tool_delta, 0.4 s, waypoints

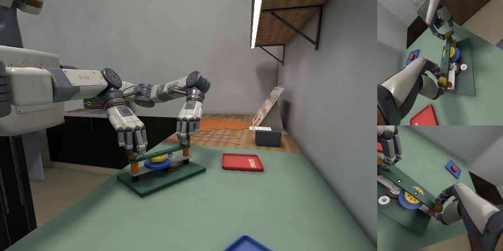R -156 199 574, 1 100 1, 74 0 -67, 26, tips 16 25 124, 24 64 126, 6 67 125, -10 40 66, -21 39 60. L -11 199 708, 0 100 -1, 31 1 95, 27, tips 15 -24 124, 24 -66 126, 6 -66 126, -10 -40 66, -22 -39 60. Base. Camera 1121, 0 20 98, 100 0 0

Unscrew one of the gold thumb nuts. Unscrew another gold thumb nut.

R500499500500499473483t501517497i499495497m500494498r500500496l501501496 L500501501499500473482t501482495i498509497m499507496r500500495l501499497 B501500500
